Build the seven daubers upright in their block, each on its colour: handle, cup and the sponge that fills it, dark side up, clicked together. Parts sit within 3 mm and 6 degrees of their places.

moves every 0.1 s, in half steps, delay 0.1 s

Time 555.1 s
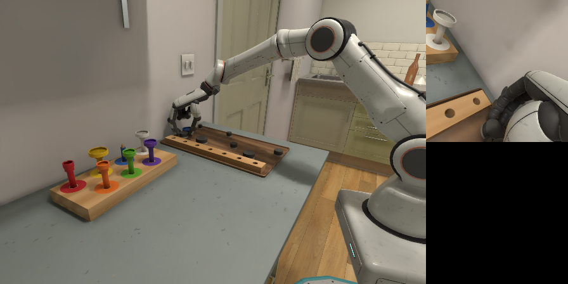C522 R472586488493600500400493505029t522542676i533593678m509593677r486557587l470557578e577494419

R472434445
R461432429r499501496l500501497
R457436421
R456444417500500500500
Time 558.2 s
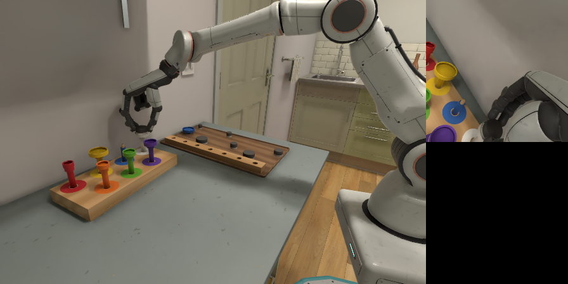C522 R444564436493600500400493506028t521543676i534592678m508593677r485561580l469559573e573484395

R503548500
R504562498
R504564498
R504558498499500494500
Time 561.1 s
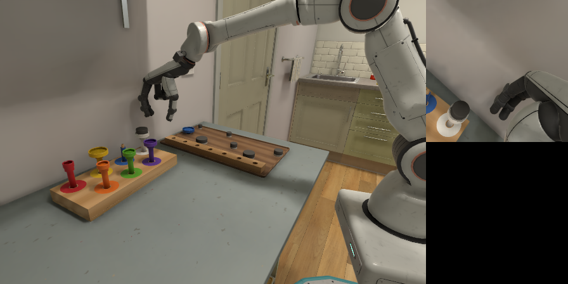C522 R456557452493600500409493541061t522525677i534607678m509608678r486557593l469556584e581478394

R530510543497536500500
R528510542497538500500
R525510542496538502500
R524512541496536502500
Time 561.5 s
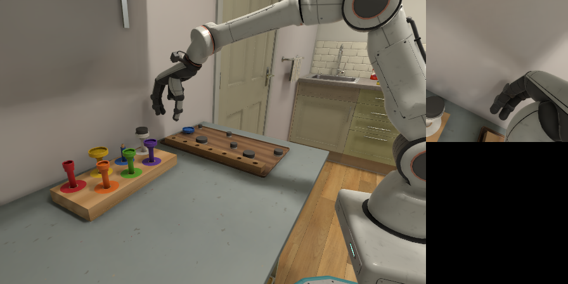C522 R461559462491600498424494565061t522525677i534607678m509608678r486557594l469556585e583477394

R524514541497536500500
R524516541499536502500
R524518541498536503500
R524520541498538503500
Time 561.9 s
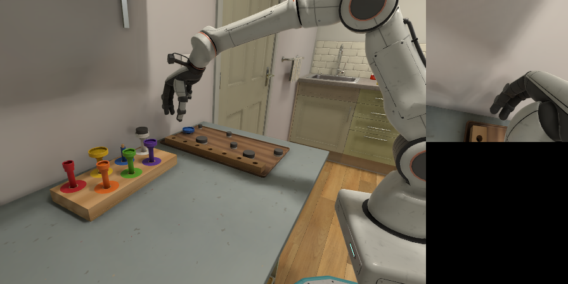C522 R466562471488599498445495583061t522525677i534607678m509608678r486557594l469556585e582478395

R522520543499538502500
R521522544499536502500
R520524546499536502500
R520528549500538500500
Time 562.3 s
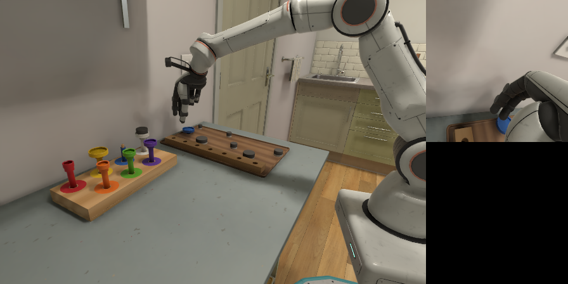C522 R470567481485599499470497595061t522525677i534607678m509608678r486557594l469556585e580480397

R519528550501536498500
R519534558501536498500
R517540559501536498500
R517542556501530498500
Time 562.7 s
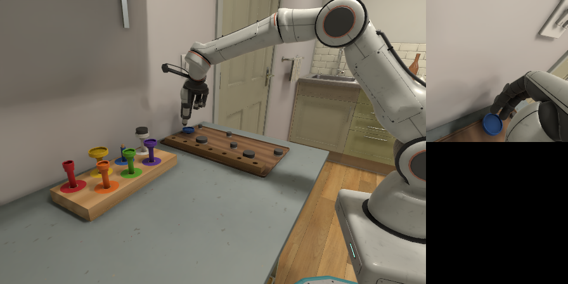C522 R474573493486599502497497600061t522525677i534607678m509608678r486557594l469556585e574486402

R515538549501524498500
R510530536503516500500
R506522522503508500500
hold
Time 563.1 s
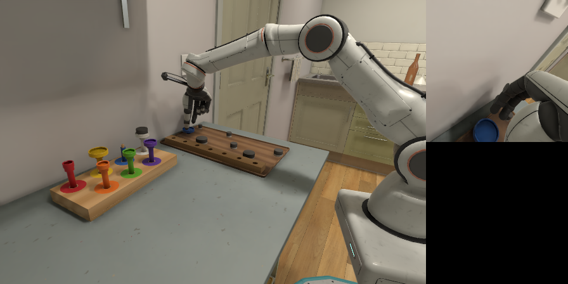C522 R476581503487599505513497599061t522525677i534607678m509608678r486557594l469556585e568494408

R503502500
hold
R501498498500500500500
hold
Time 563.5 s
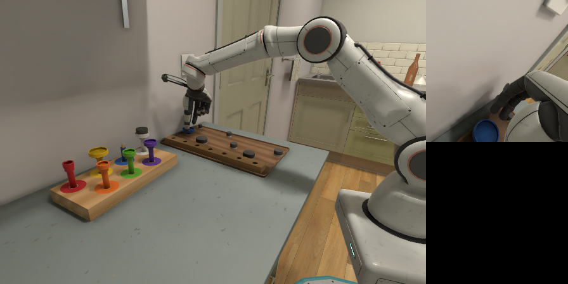C522 R476582504487599506514496599061t522525677i534607678m509608678r486557594l469556585e568495409

hold
R499506502
R495514504
R496520502
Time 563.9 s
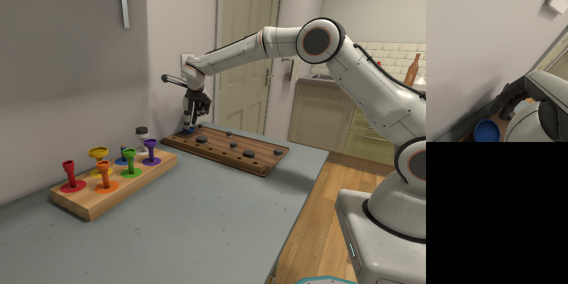C522 R476583504487599505514496599061t522525677i534607678m509608678r486557594l469556585e567496409

R498520499
R501516498
R501508498
R501502498
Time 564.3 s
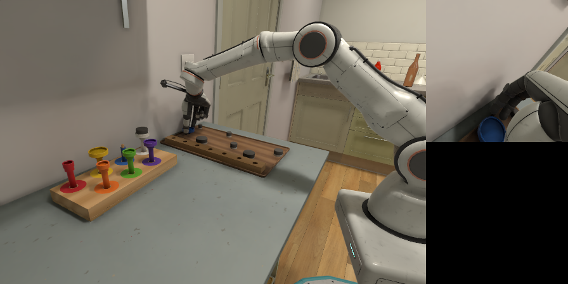C522 R475587505487599505513496599061t522525677i534607678m509608678r486557594l469556585e566498410

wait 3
R503498500
Rt500504500i500497500m500498500
R501500498t500509500i500492500m500492500
R501500498t500512500i500488500m500488500
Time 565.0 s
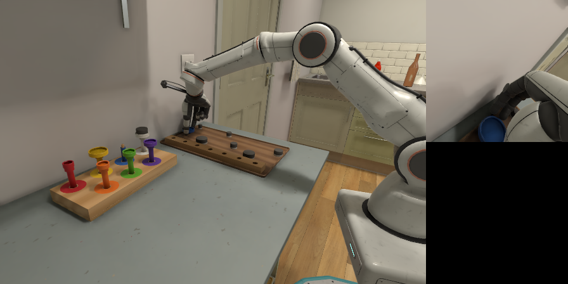C522 R475588505487599505514496599060t522526677i534607678m509608678r486557594l469556585e566498410

R501500498t500502499i500499500m500499500
Rt500506498i499499499m500500499r500501498l501500498
Rt501512497i499497499m500498498r500500496l501501496
Rt501515497i499494498m500494498r500500496
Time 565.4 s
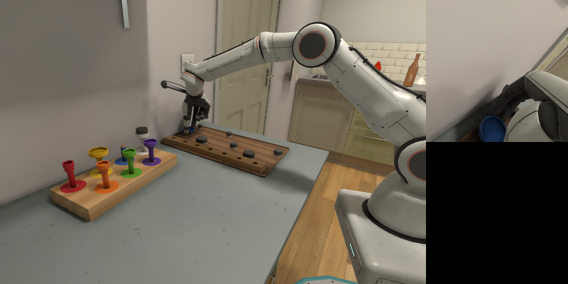C522 R475588505487599505514496599050t522531676i534602678m509603678r486557593l470556584e566498410

Rt501513498i499493499r500500496l501501496
R501496498i499492499m500493499r500500496l501501497
R502480494r500501496l501501497
R503462487r500501496l500501497
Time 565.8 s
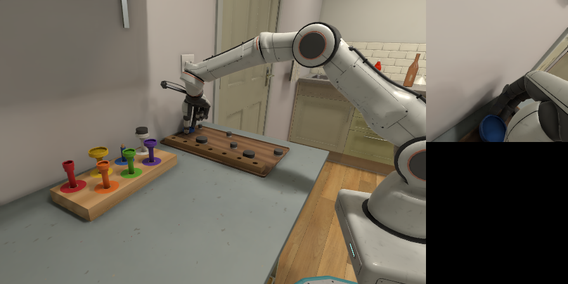C522 R475588504487599505514496599047t522533676i534602678m509602677r486557588l470557579e566498410

R504442465500496500500r500501496l500501497
R506434444500490500500
R503434424500486500500r499501496l500501497
R502442410500482500500
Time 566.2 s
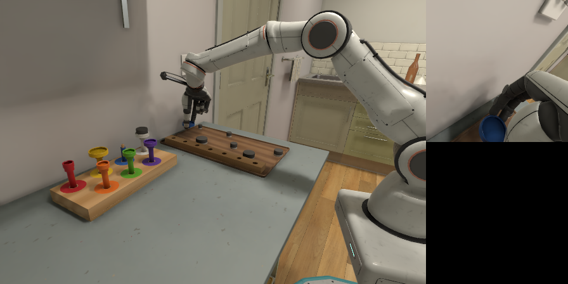C522 R476578498486599505510496599047t522533676i534601678m509602678r486558583l470558575e570491405

R497450404498478499500
R492454400498474499500r500502498l500500498
R483460401498470499500
R478464402498466499500
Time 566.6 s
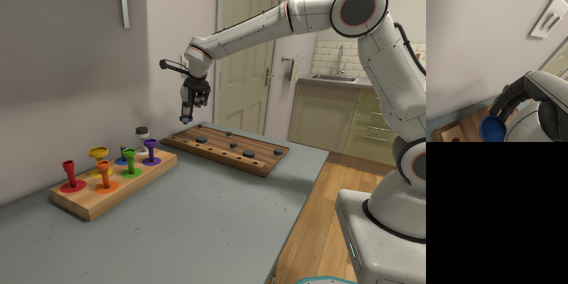C522 R475567477486599504494496600047t522533676i534601678m509602678r486559580l469559573e579479394

R471468401497466500500
R464470403497464500500
R457474408498464499500
R451476413497464500500
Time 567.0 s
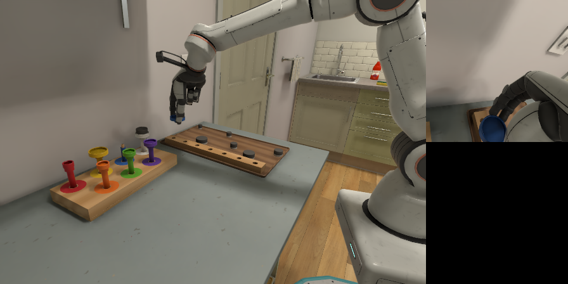C522 R469560456486599500469496595047t522533676i534601678m509602678r486560579l469559572e585474387

R442480415497464500500
R436480417499464502500
R429486422499466502500
R424492425497470500500
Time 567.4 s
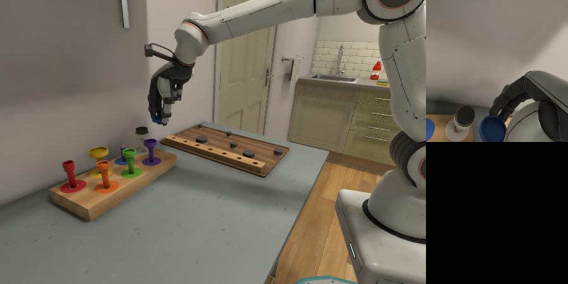C522 R457555437487599496445496584047t522533676i534601678m509602678r486560579l469559572e584474383

R419502432496474502500
R423512440498478503500
R436524455499486502500
R453534469499492502500
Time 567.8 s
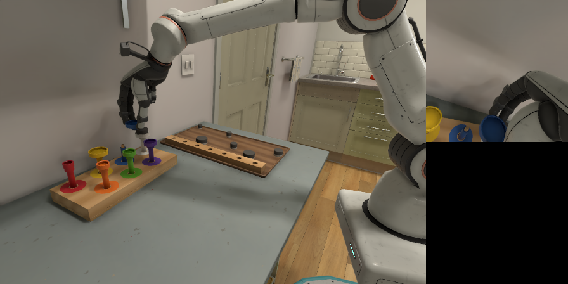C522 R440556422489599493430497571047t522533676i534601678m509602678r486560579l469559572e574480382

R475534486499496504500
R491526495499498504500
R500512500
hold
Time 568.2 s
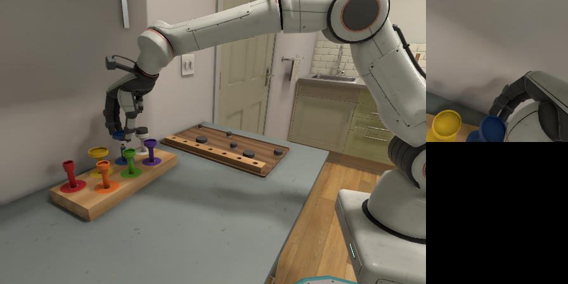C522 R434562418489599493427497568047t522533676i534601678m509602678r486560579l469559572e568484382

R502498501
hold
hold
R502504501
R500510503
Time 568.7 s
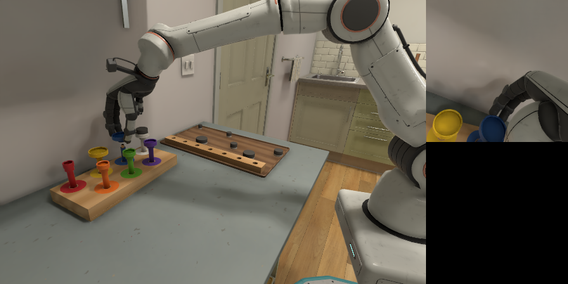C522 R433563418488599492427496568047t522533676i534601678m509602678r486560579l469559572e568484382

R500514503
R502514501
R503516500
R503516500
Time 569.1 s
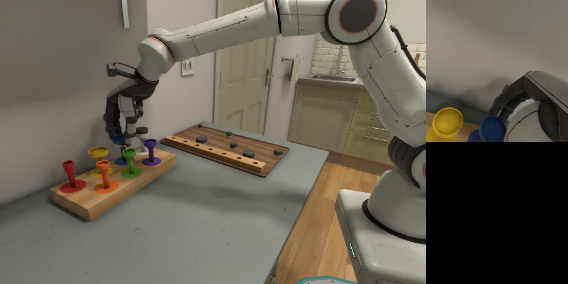C522 R433566418488599492427497568047t522533676i534601678m509602678r486560579l469559572e568484382

hold
hold
Rt500510498i500495499m500495498r500501500
R502498501t500503500i500498500m500498500
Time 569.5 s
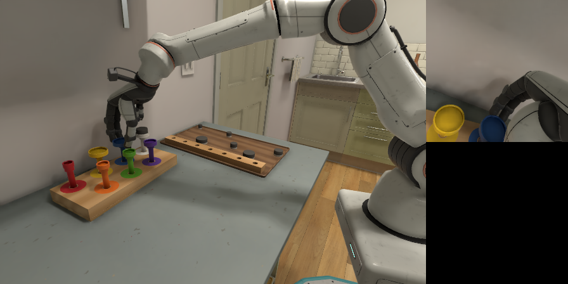C522 R433568418488599492427496568047t522533676i534601678m509602678r486560579l469559572e567485382

Rt500499500i500501500m500501500r500499500
Rt500499500i500502500m500502500r500499500
R502498501t500499500i500502500m500502500
Rt500498500i500503500m500503500
Rt500494500i500505500m500505500r500500502l500499502
R502494501t500493500r500499502l500499504
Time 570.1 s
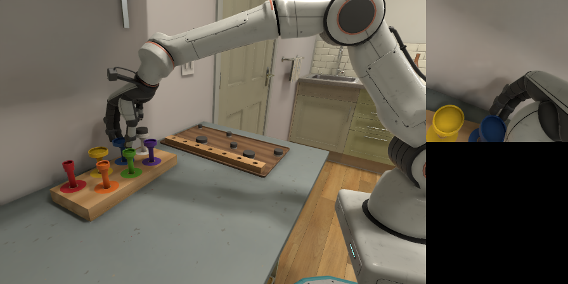C522 R433568418488599492427497568053t521530677i534604678m509605678r486560579l469559572e567485382

R505480504t500495500i500503500r500498508l500498504
R510462510t500498500r500499506l501498508
R529450528r499499504l501499505
R550448549501498498500r499501505l501500505
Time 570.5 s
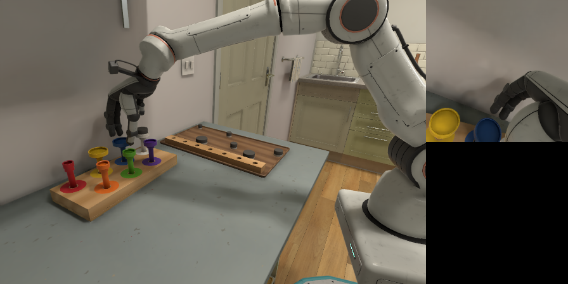C522 R434563420488599493427496568063t521524677i534608678m509609678r486558587l469556579e568484383

R568460566502498497500r499501505
R573480572504498495500l500500502
R576498575504498495500r500500503l500500502
R575504576505498494500r500499502l501499502
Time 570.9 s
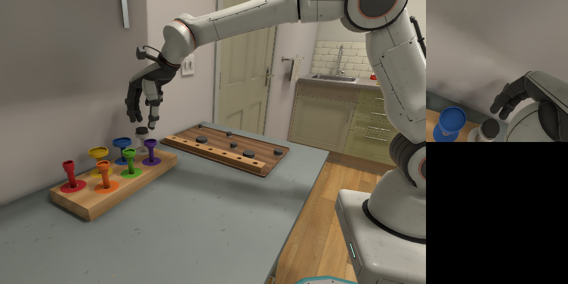C522 R448557434490599495426496567063t521524677i534608678m509609678r485559592l469557582e578478385

R578512576506498495500
R576518575506498495500r500499501l501499501
R576524575506498492500
R573528572506498492500
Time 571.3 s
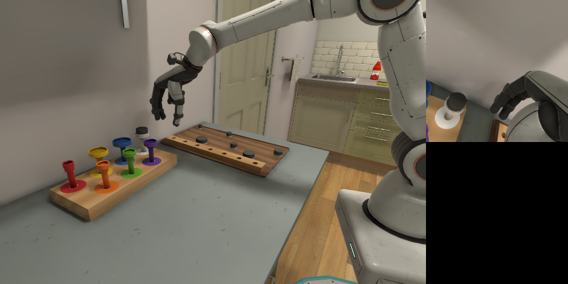C522 R465560451494600499425496565063t521524677i534608678m509609678r486558594l470555584e586474388

R574536571
R573538569505498496500
R570544567
R563550562
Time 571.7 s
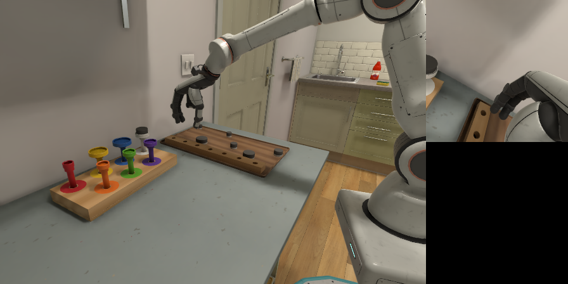C522 R480568467497600502423496564063t521524677i534608678m509609678r486557594l470555585e591473392

R553552552
R540546536
R524534518
R511524509
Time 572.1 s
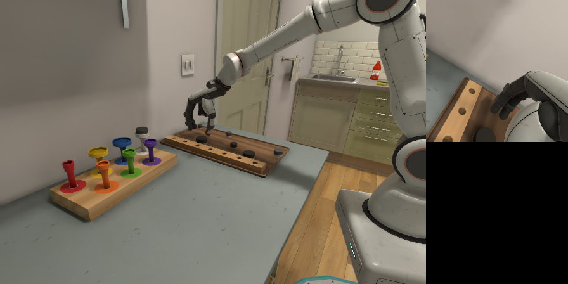C522 R490579477497600502423497564063t521524677i534608678m509609678r486557594l470555585e592474397

R504512501
hold
R501498498
hold
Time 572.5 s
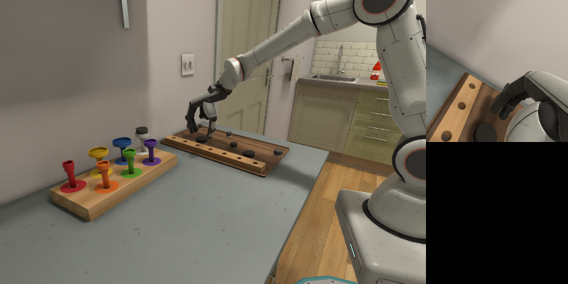C522 R491582478497600502423497564063t521524677i534608678m509609678r486557594l470555585e592474398

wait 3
R502496497
hold
hold
R501498498
hold
R501502498t500501500i500499500
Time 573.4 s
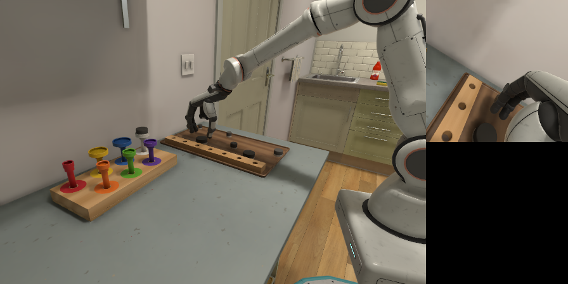C522 R491582477498600502423497564063t521524677i534608678m509609678r486557594l470555585e592474398

R504512498t500505500i499497500m500498500r500500499l500500499
R505520496t500502500i500497500r501500500l501500500
R504520498t500503500i500498500
R501516498t500508499i500496499m500496499r500500497l501501498
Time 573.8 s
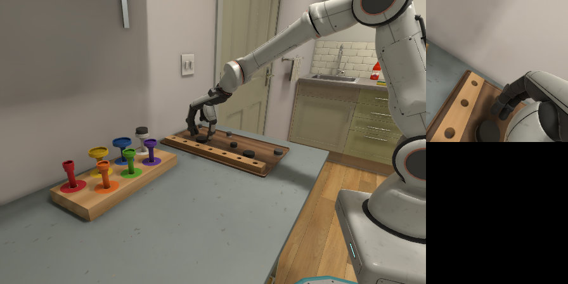C522 R491585477498600502423497564058t522527677i534606678m509607678r486557593l470555584e591475398

R501514498t500501500i500499500m500499500r499500500l500501500
R501508498i500501500l500500501
Rr500500502
Ri500501500
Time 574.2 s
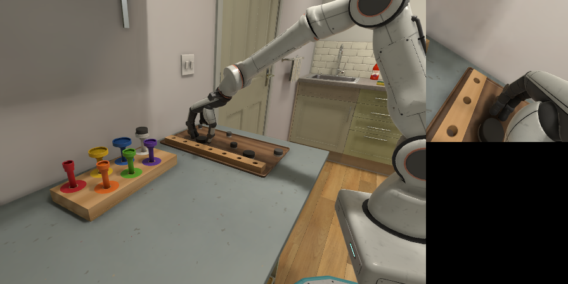C522 R491588477498600502423497564055t521529676i534605678m509605678r486557593l470556585e590475399

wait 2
R503500500t500506500i500495500m500495500
R503502500t500511500i500489500m500489500
Rt500512500i500488500m500488500
Rt500501500i500499500m500499500
Rt500505498i499500499m500500498r500500498l500500498
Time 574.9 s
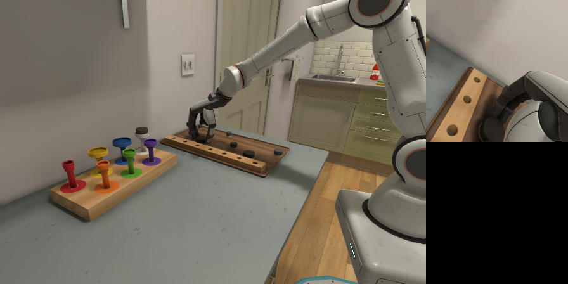C522 R491588477498600502423497564042t521535677i534598678m509598678r486557594l470555585e590476399

Rt501512497i499498499m499497498r500500496l501500496
Rt501514497i499495499m499495498r500500496
R501494498t501513497i499493498m500493498r500500496l501501496
R501480496i499492498m500492498r500500496l501501496
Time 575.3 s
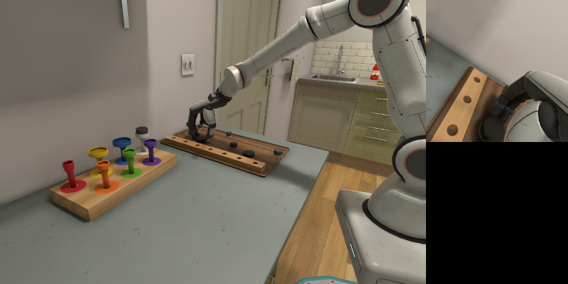C522 R491588477498600502423497564041t522537676i533599678m509599677r486557590l470556582e590476399

R501462493r500500496
R496442476r500501496l500501497
R490430457r500501496l500501497
R484432436500498500500
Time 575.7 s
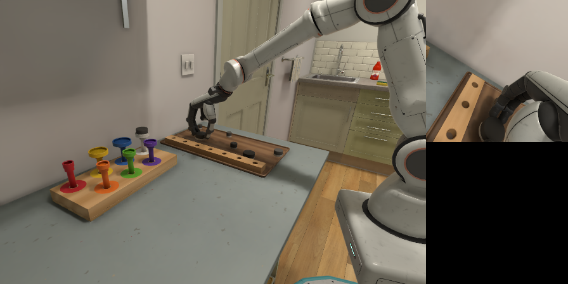C522 R491581475497600502423496564040t521537676i533598677m509598677r486557586l470557577e593473396

R476438423t501513497r499501496l500501497
R470448415
R462454415
R454462413r500502498l500501498
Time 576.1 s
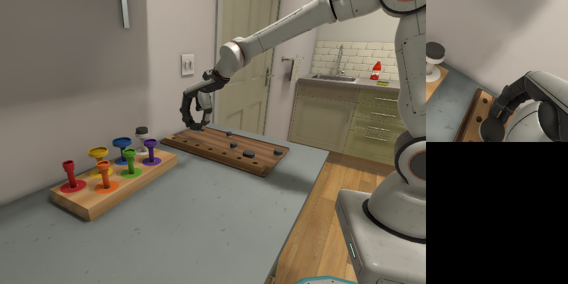C522 R486568460497600503423496564040t522537676i533598677m509598677r486558581l469558574e598469387

R448468414
R441472419
R435476424
R427480431
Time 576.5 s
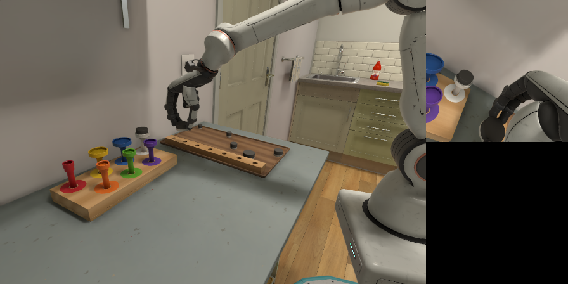C522 R475561441497600503423496564039t522537676i533598677m509598677r486560579l469559572e596469382

R424486435
R417488443
R413492450
R412496457
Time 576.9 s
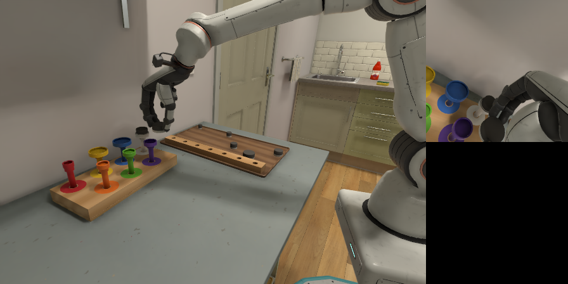C522 R458558427498600503423497564039t522537676i533598677m509598677r486560579l469559572e585473381

R416500465
R427504473
R442508483
R462510490
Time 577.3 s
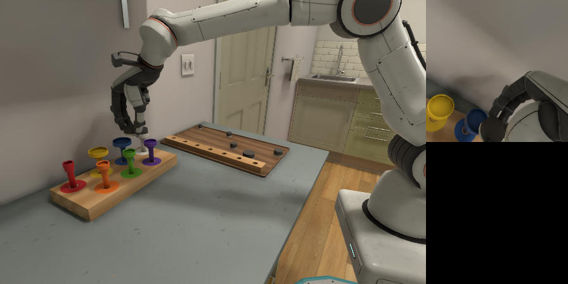C522 R439558419498600502423497564039t522537676i533598677m509598677r486560579l469559572e570482381

R479510494
R493506499t500513497r499501500
hold
hold
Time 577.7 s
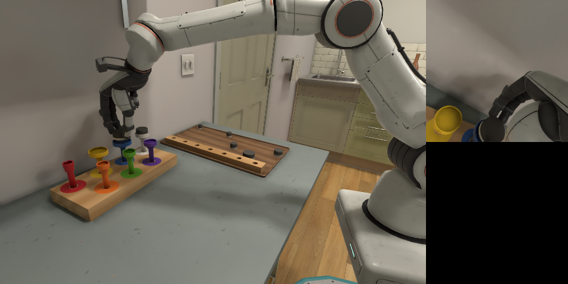C522 R433560417498600502423497564040t521536676i533598677m509598677r486560579l469559572e565486380

hold
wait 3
R503498502
hold
hold
